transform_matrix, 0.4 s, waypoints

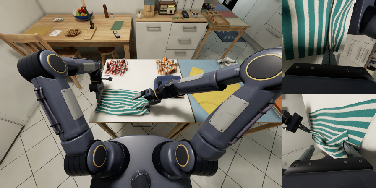R 360 8 879, 0 76 -64, -1 -64 -76, 100. L 388 280 847, -65 0 -76, -76 0 65, 2. Base. Head 0 56. Camera 44 0 1441, 56 0 -83, 0 -100 0
right matrix: 1.000 -0.005 0.003 0.360 -0.006 -0.645 0.764 0.008 -0.002 -0.764 -0.645 0.879; gripper: 0.100
left matrix: 0.001 -0.764 -0.645 0.388 -1.000 -0.002 0.001 0.280 -0.002 0.645 -0.764 0.847; gripper: 0.002
base: 0.000 0.000 0.000
head: -0.001 0.979

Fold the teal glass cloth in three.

right matrix: 1.000 -0.002 0.007 0.360 -0.006 -0.663 0.749 0.007 0.003 -0.749 -0.663 0.876; gripper: 0.075
left matrix: -0.007 -0.762 -0.647 0.388 -1.000 0.009 0.001 0.280 0.005 0.647 -0.762 0.847; gripper: 0.000
